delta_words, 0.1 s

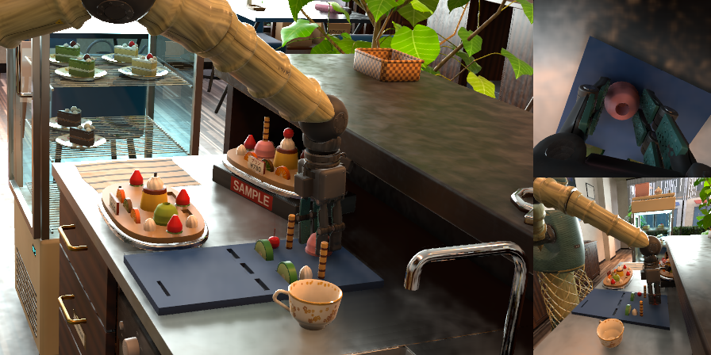R 146 613 1520, 7 100 5, 52 0 -85, 44. Base. Camera 657, 2 31 95, 100 -8 0

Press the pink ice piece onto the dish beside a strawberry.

R left 1 up 23 near 1 close 10
